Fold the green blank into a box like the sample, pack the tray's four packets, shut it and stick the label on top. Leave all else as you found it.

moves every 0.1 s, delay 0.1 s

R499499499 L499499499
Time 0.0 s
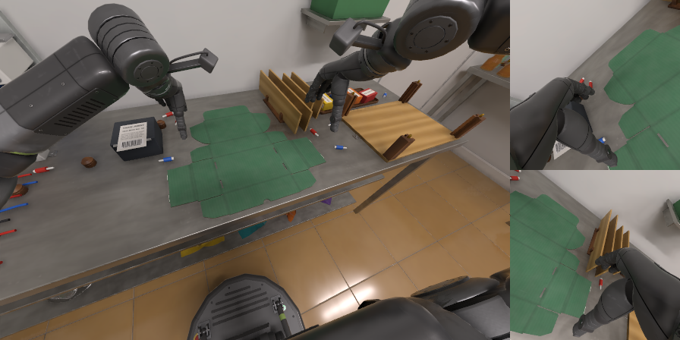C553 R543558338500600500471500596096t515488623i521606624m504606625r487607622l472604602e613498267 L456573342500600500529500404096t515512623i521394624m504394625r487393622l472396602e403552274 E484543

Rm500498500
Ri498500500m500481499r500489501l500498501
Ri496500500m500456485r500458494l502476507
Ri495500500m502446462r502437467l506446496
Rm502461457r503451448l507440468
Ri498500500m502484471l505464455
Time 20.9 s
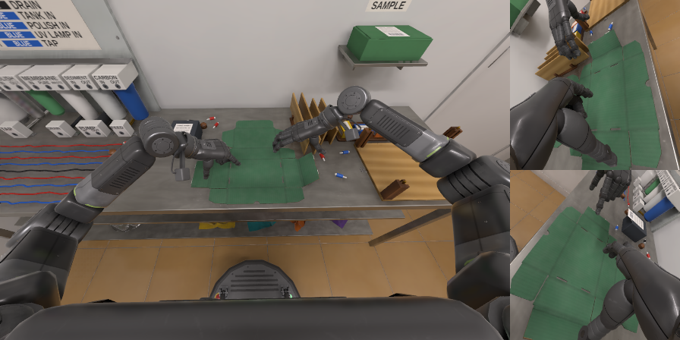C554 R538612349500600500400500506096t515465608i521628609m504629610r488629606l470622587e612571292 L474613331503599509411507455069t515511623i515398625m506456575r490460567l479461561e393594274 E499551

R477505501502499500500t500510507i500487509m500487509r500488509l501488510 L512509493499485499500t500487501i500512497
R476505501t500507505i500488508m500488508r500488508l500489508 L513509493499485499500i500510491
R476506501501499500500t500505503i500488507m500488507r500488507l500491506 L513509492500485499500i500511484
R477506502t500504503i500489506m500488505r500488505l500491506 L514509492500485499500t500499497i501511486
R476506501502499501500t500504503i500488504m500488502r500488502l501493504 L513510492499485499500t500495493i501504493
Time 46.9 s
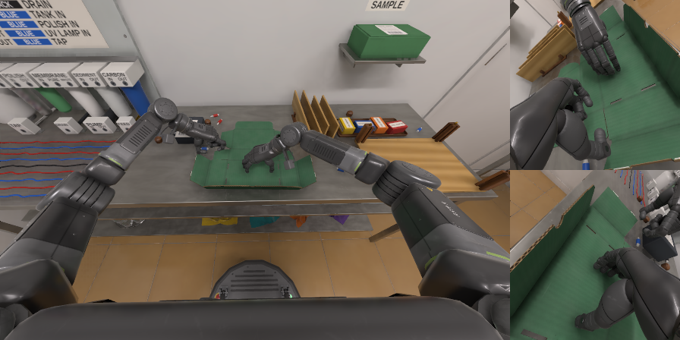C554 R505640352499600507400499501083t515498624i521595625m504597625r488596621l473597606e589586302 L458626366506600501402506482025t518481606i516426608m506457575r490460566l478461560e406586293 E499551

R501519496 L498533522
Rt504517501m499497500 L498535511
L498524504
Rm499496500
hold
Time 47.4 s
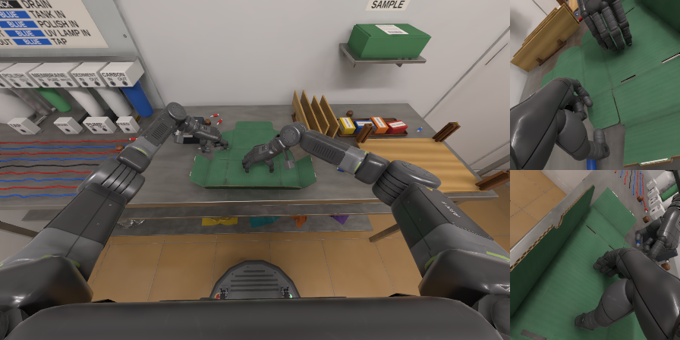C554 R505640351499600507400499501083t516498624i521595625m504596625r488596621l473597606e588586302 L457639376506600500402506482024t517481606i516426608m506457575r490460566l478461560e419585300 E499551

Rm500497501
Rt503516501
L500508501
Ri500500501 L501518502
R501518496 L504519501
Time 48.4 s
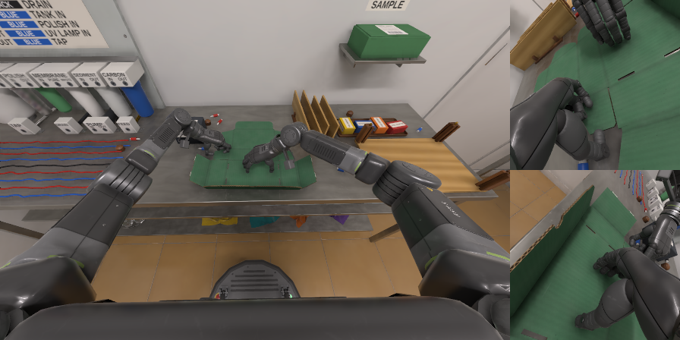C554 R505640352499600507400499502081t515498624i521595626m504594625r488596621l473597606e589586302 L460644376506600501402506482025t516482607i517427607m506457575r490460566l478461560e422587301 E499551

L506499500i499497501
L505494500t500498500
Rm501500501 L506490500
L506487501t501497499i500501500
R501518496t502517502m500501501 L508486501t501496498e495494501
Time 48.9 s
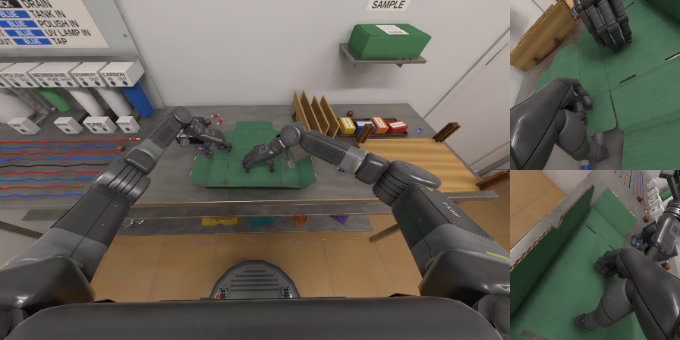C554 R505640351499600507400499502082t515497624i521595625m504593625r488596621l473597606e589586302 L461642376505600501402506482028t515483608i516424608m506457575r490460566l478461560e422587300 E499551

L509484501
Rt502518502m500502501 L512483501t502495497
Ri500500501 L515482501
L519486500t502495497
Rt502517501m500503501 L522491500t502495498
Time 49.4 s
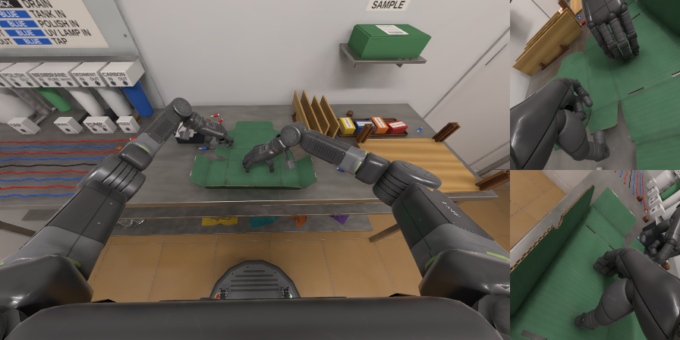C554 R505640352499600507400499502081t515498625i521595625m504594625r488596621l473597606e589586302 L464634377505600501402506482025t517481606i516425608m506457575r490460566l478461560e420584301 E499551

L526496500
L532500500
L534506499t501499500
Rt503516501 L531512500
Rm501503501 L525515500t500504503
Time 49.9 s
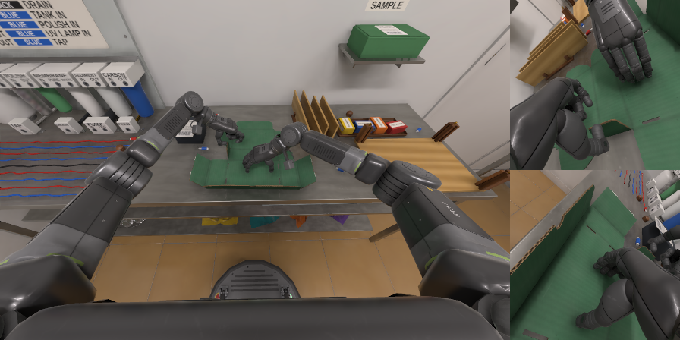C554 R505640352499600508400499502081t514499625i521596626m504595625r488596621l473597606e588586303 L476629377505600502402505482019t518475604i516425608m506457575r490460566l478461560e423582304 E499551

Rt503515501 L523507501t499501502i500502500
Ri500498500 L511503502500504502500t498499501i500502499m500500499
Rm500503500 L497502505500510505500t499496500i501504499m500500498r500500498l501500498
Rt502514500 L483500507500510505500m500500497
Rt502514501i500498500 L475499507t500496499i500503499r500500498l500500498
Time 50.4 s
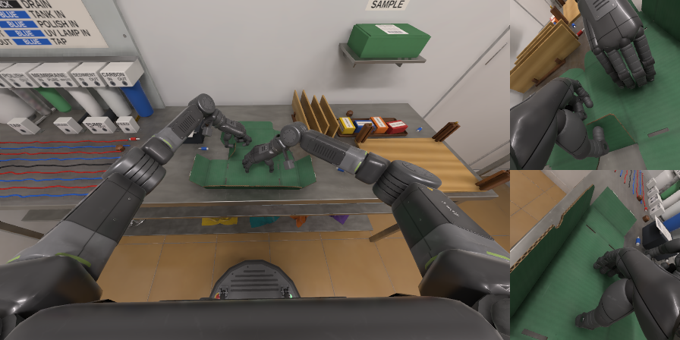C554 R505640352500600507400499502082t515499625i521596625m504595625r488596621l473597606e588586302 L481633377501600500400501490019t517476606i517429607m506457573r490460565l479461559e432582306 E499551

Rt502514501 L476499505i500502499m500500498
Ri500497500 L483499504t500497499i500503499r500499499l500500499
Rt502514501m500503501 L491500502t500497500i500503500m500500499r500499499
L494500501t500496500i500504500m500500499r500499498l501499499
Ri499497500 L494500501t501495499i501504499m500500499
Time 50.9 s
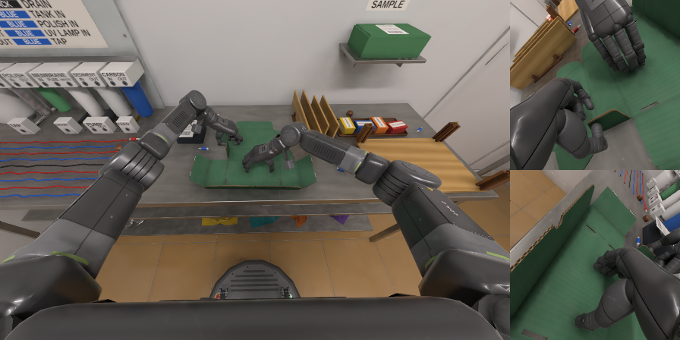C554 R505640351500600507400499502082t515498624i521596625m504595625r488596621l473597606e589586302 L473633379500600500400500493012t517472605i517433606m506457571r490459563l479461557e431579307 E499551

Ri499497501 L493500501t501495499i501505499m500500499l500500499
Rm500504501 Lt501494499i501505499m500500499r500500499l500500499
Ri500497501 Lt500495499i500505499
Lt500494498i500505499m500500499r500500499
Lt501494498i501505499l500500499
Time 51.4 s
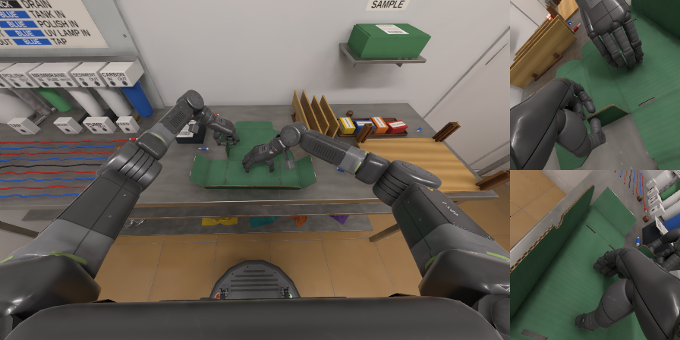C554 R505640351499600507400499502082t515498624i521596625m504594625r488596621l473597606e589586302 L471632379500600500400500492000t518464604i519440605m506457569r490459561l479460556e430579306 E499551

Ri500496500 Lt501494498i501505499m500499499
Lt501494498i501505499r500500499
Rm500505501 Lt501494498i501506499m500500499
Ri500496501 L499501501t501493497i501507497m500500499r500499499l501499499
Lt501491496i501509496
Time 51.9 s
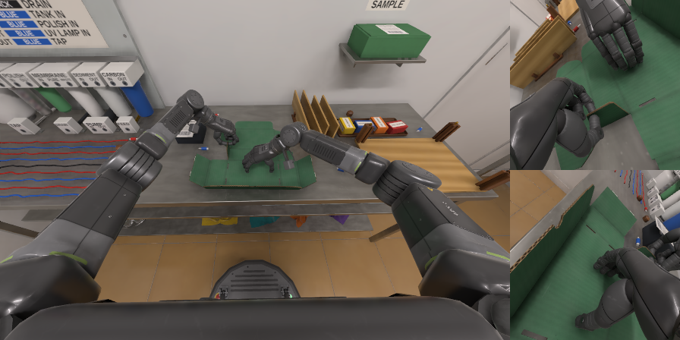C554 R505640352499600507400499502082t515498624i521595625m504594625r488596621l473597606e588586302 L471632379500600500400500492000t518459604i520444605m506456567r490459560l478460555e430579306 E499551

Lt501490495m500500499
Lt501489494i502510495r500500499
L499501500500500501500t501488494i502511494l500500499
Rm500506501 L499499496501500501500t501488493m500500499
Rt502515502 L499496490503500500500t502487492i502513492
L498493483505500500500e465512485
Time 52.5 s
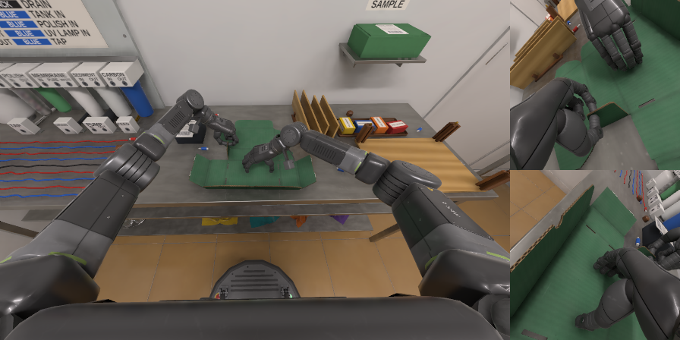C554 R505640351499600507400499502081t515498624i521595625m504595625r488596621l473597606e588586302 L471631378500600502400500493000t518458605i521445606m507456566r490458559l479459553e429579306 E499551

R500519496 L498493477506500500500t502486491i501514491r500499499
Rm499506501 L499495472507500501500
L499500468507500500500t503484490i503516489m500499499l500500499
Ri499497501m499507501 L499506467507501500500
Rt501514501 L499511468507501501500t504483489i503517488m500499499r499500499
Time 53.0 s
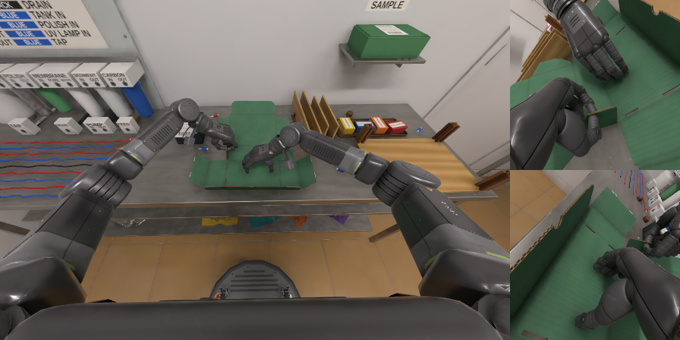C554 R505640351499600507400499502081t515498625i521595625m504594625r488596621l473597606e588586302 L471628367499599514400500492000t516458605i519444607m507455565r490458558l478459552e411586296 E499551

L499516472506500501500
L499518477505500501500t505482488i504518487m500500499r500500499l500499499
Rt502513501 L499518484504500500500
Rm499507500 L499517490503501500500
Rt503513501 L499516496
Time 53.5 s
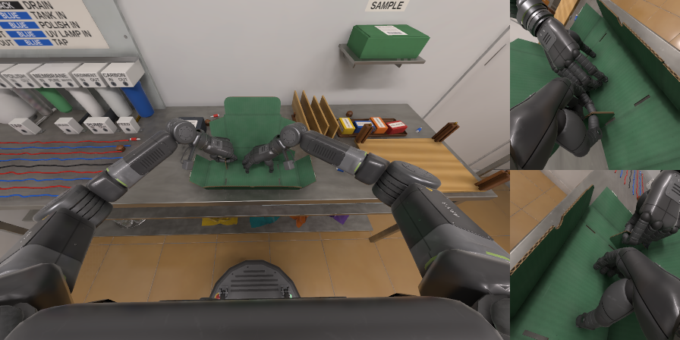C554 R505640352499600508400499502081t514499625i521595626m504595626r488596621l473597606e588586303 L471633356498597525400501492000t517459604i519444607m507455564r490458557l478458551e401592286 E499551

L499515500
L499514502i504519487m500500499r500499499
Rt504512501i501497500m501501500 L498514504
Rm501499500
Rm501498500
